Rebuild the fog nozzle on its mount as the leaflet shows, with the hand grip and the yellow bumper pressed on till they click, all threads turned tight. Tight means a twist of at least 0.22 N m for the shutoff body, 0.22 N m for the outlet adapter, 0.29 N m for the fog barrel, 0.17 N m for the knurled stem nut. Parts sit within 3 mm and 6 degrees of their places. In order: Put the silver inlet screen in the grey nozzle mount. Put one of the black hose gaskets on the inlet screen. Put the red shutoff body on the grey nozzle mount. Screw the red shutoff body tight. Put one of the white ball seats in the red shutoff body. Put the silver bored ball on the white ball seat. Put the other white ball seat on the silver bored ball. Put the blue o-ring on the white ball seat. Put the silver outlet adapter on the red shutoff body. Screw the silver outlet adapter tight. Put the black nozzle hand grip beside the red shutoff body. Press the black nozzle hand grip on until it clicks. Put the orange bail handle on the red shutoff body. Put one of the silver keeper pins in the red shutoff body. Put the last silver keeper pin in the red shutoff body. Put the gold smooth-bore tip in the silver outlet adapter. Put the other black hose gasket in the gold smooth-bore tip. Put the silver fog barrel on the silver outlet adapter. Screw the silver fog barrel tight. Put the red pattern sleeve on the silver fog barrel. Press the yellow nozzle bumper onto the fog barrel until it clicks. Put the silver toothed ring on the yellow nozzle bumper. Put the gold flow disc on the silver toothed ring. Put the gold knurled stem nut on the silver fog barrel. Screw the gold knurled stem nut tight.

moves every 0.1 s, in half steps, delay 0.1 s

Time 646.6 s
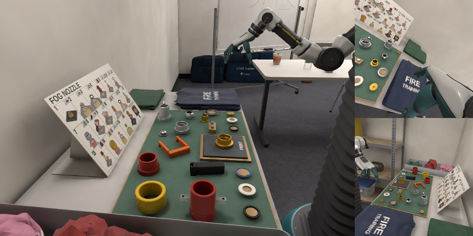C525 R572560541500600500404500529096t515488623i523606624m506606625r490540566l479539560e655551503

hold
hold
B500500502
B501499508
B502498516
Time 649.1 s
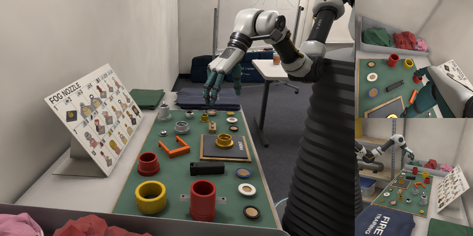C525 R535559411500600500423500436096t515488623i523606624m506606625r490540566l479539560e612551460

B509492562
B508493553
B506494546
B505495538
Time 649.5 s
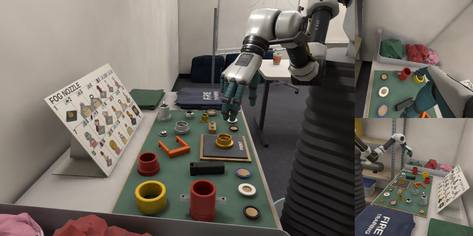C525 R541559390500600500434500425096t515488623i523606624m506606625r490540566l479539560e610551450

B504496531
B504497521
B502498513
hold
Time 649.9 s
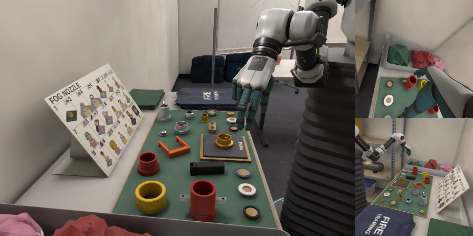C525 R545559380500600500439500420096t515488623i523606624m506606625r490540566l479539560e610551446

hold
hold
hold
hold
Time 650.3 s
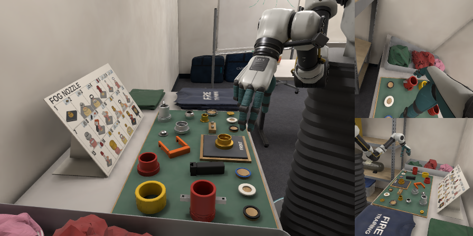C525 R546559381500600500440500420096t515488623i523606624m506606625r490540566l479539560e610551446

R485500523500504500500t500503501i500496501m500496500
R466502552500508500500t500512501i500485501m500488500
R451510577500512500500m500488500
R444516590500514500500t500512500i501489500m500488500
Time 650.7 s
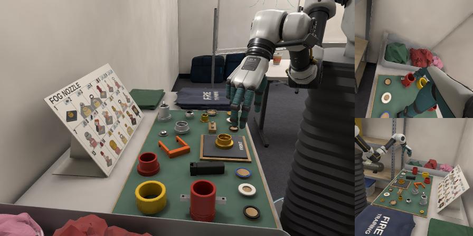C525 R539560389500600500436500423081t515498625i523592626m506596625r490540566l479539560e604553453

R439526595500514500500t500511500i501489500m500488500
R439530593500512500500t500513500i500488500m500488500
R440534589500512500500t500513500i500489500m500488500
R442536590500512500500t500506500i500498500m500498500r500500499
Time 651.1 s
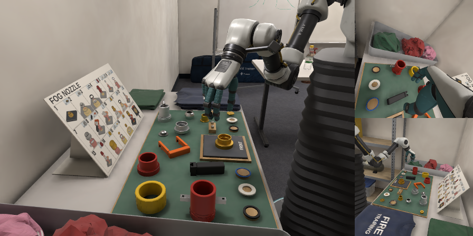C525 R526567408501600500429500430053t515512624i524579626m506582625r490540566l479539560e593558473

R442538590500512502500t501523496i499490498m500489497r500500497l500500498
R442542590500510502500t500503500i500498500m500496500r500500499l500500499
R444544588500510500500t500509499i500493499m500494499
R442546590502512500500t499492502i500503501m500502502r500500501l500500501
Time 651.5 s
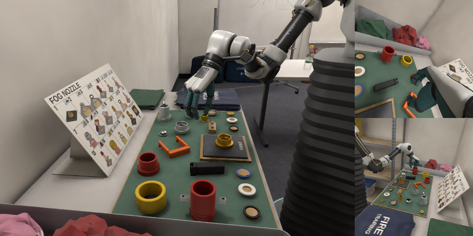C525 R514576427500600500424500435036t515523624i524574625m506575625r490540565l479539559e585556496

R442546588502512500500m500501501r500500501
R443548586500512500500
R442550588500512502500
R443552586500512502500
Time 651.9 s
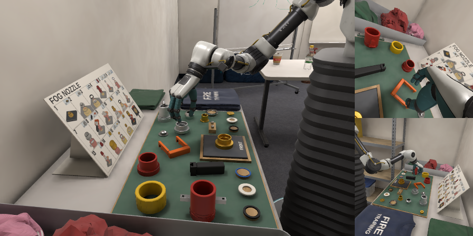C525 R501587445501600500419501442043t514518625i523576626m506576626r490540566l478539559e580550512

R445554584500514502500
R446554582500516500500
R449554577500516500500
R454552570502516502500
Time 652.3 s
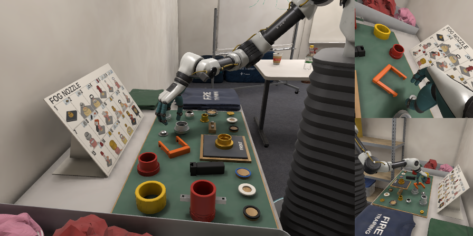C525 R489599462501600500413501451043t514518625i523576626m506576626r490540566l478539559e578546518

R466544552502518502500
R478536536502518500500
R490520518500512500500
hold
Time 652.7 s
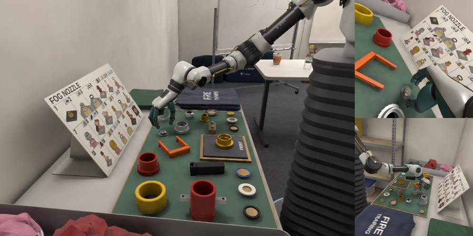C525 R484607470501600500408501461043t514518625i523576626m506576626r490540566l478539559e577546516

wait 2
R502496498
R502498498
R499512496
R497526493
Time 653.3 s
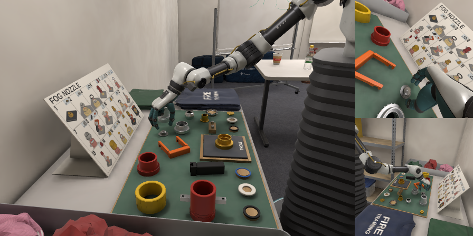C525 R484607471500600500408500461043t514518625i523576626m506576626r490540566l478539559e578547515

R497530495500502502500
R500526498
R502514500
hold
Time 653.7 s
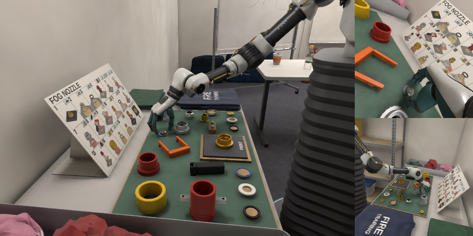C525 R483614470500600500408500462043t514518625i523576626m506576626r490540566l478539559e578549510

hold
Rt501507500i500494500m500494500
hold
Rt500507500i500494500m500494500
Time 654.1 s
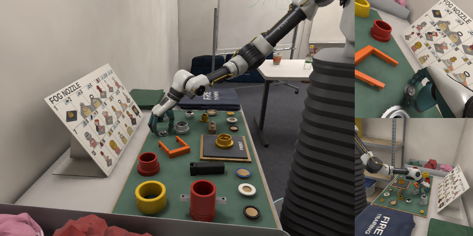C525 R483614470500600500408500462034t515523625i523572626m506571626r490540566l478539559e578549510

Rt500506500i500494500m500494500
Rt500506500i500494500m500494500
Rt500506500i500494500m500494500
Rt500506500i500494500m500494500
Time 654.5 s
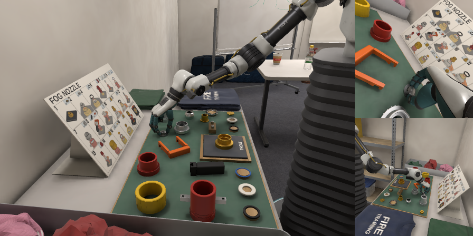C525 R483614470500600500408500462020t515529625i523565626m506565626r490540566l478539559e578549510

Rt500501500i500499500m500494500
Rt500505498i500497499m500498499
Rt501510496i500496498m500497497r500501498l501500498
Rt501513496i500495498m500497497r500500497
Rt501510498i499496499r500500497l501501497
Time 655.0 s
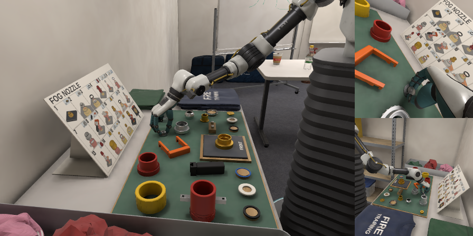C525 R483614470500600500408500462018t515531624i524563625m506563625r490540565l479539559e578549510

Ri499495499r500500497
Rr500500497l501500498
Rr500500497l500500498
Rt501509497r500500497l500500498
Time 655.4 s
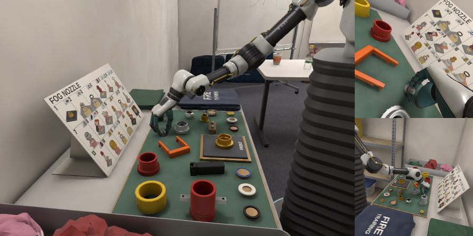C525 R483614470500600500408500462017t515531625i524564626m506563625r490540561l479540556e578549510

Rt501510497l500500498
Ri499494498r500501497l500501498
Rl500501498
R504494499m500495498l500501498
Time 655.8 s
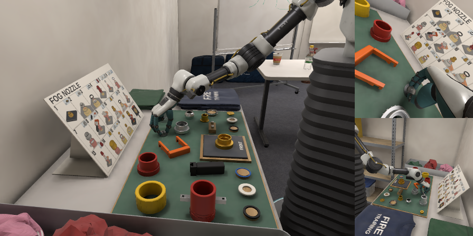C525 R483614470500600500408500462017t515531624i524563625m506563625r490541558l479540553e578549510

R504492499r500501499
Rt501511497l500501499
Rr499501499
Rr499501499
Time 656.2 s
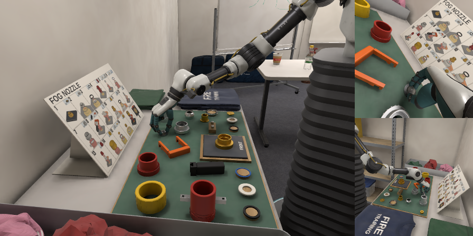C525 R483613470500600500408500462017t515531624i524563625m506563625r490542556l478542551e578549511

Rr500501499
R502488498i499493498
R504470499
R513450495
R532434484
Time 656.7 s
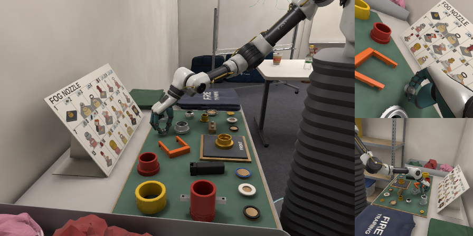C525 R484609469500600500408500462017t515531624i524563625m506563625r490543556l478542551e578548514

R557432473
R578442461
R590454454
R597464449
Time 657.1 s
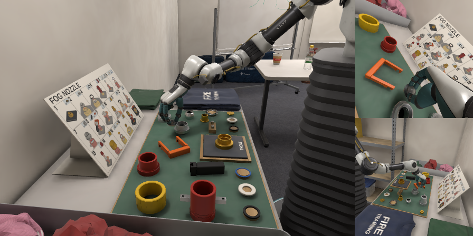C525 R498597462499600500408499462017t515531624i524563625m506563625r490543556l478542551e583547524

R599474449
R599482449
R599488448
R601492446
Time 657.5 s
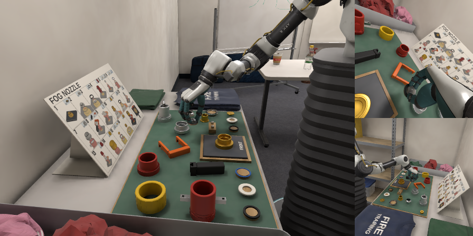C525 R518593452499600500408499462017t515531624i524563625m506563625r490543556l478542551e593555523

R597496449
R590502452
R576508459
R558512469
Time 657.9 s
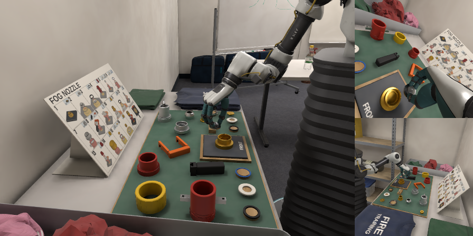C525 R536594443499600500408499462017t515531624i524563625m506563625r490543556l478542551e610566512

R537512481t502512497i498493498m500495499
R516506491
hold
R500498498
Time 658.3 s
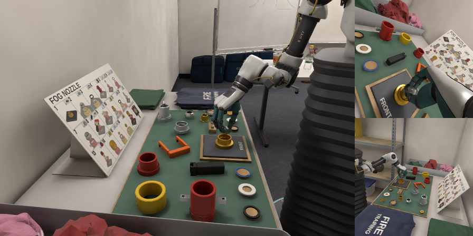C525 R540596441499600500408499462017t516531625i524563625m506563625r490543556l478542551e616568508

hold
R502502498
R504512501
R503520503
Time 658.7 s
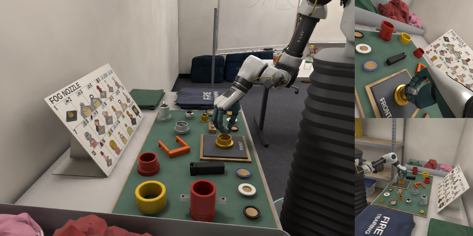C525 R541597441500600500408500462017t516531625i524563625m506563625r490543556l478542551e616568508

R502520500
R502512500
R502504498
hold
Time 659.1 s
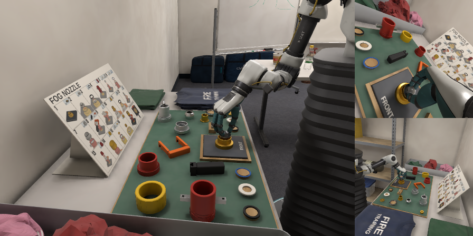C525 R541600441500600500408500462017t516531625i524563625m506563625r490543556l478542551e617568508

R500498498
hold
hold
R500500498
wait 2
